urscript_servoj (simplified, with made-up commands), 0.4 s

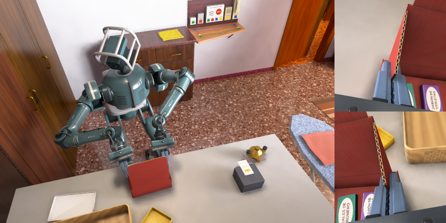R joints 77 42 -65 104 40 -79 57, 618 -189 921, 79 -1 -61, -1 -100 -1, 2. L joints 120 10 -124 85 67 -43 81, 646 -3 920, 78 -18 -60, -22 -98 0, 2. Torso joints 225. Base. Camera 1257 -236 1836, -69 29 -66, 42 91 -5
right: servoj([1.3487, 0.7294, -1.1296, 1.8122, 0.7032, -1.3791, 0.9922])
right: rq_move(251)
left: servoj([2.0869, 0.1809, -2.1570, 1.4752, 1.1607, -0.7478, 1.4187])
left: rq_move(251)
set_torso([0.225])
set_base([0.000, 0.000, 0.0000])

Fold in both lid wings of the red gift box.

right: servoj([1.3500, 0.7270, -1.1304, 1.8073, 0.7038, -1.3839, 0.9925])
right: rq_move(255)
left: servoj([2.1109, 0.0492, -2.1328, 1.4795, 1.1887, -1.0318, 1.6908])
left: rq_move(254)
